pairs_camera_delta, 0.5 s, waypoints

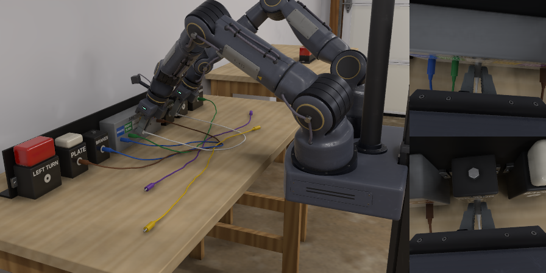R -110 -90 1741, -45 74 50, 44 -31 85, 11. L -205 -23 1553, -43 76 49, 43 -31 85, 12. Base. Camera 530, -2 -94 -33

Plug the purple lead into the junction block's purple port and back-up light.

R: position x=-1 y=+1 z=+1 rotation rx=+0.0 ry=+0.0 rz=-0.1 grip=+12 | L: position x=-1 y=+0 z=+0 grip=+11 | base forward=+0 left=+0 turn_left=+0.0
